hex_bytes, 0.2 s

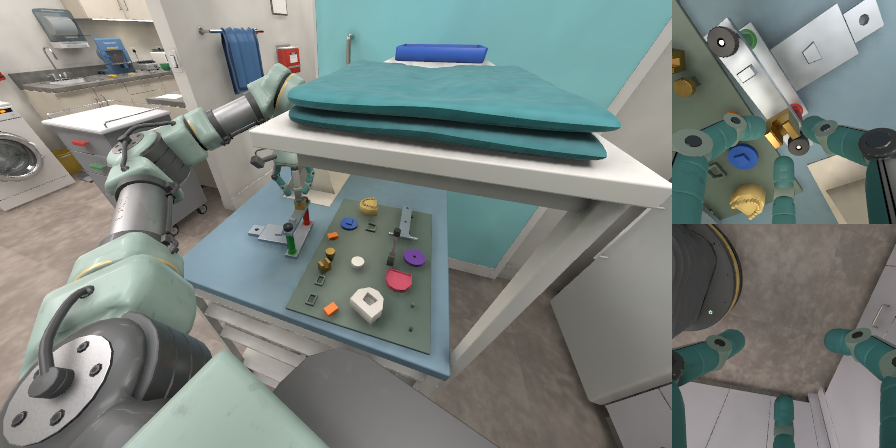R 482 422 -160, 0 100 0, 81 0 -59, 70, tips 0 -43 147, 38 22 147, -37 21 147. L -105 329 519, 0 100 -2, -96 1 27, 34, tips 0 25 147, 22 -13 147, -21 -12 147. Base. Head 34 40. Camera 479, 0 65 76, 100 0 0

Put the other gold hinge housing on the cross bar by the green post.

8008008008008008008138008008008008008008008008009186E883384C881AE5C0D800800800800800800800800800800800800800800
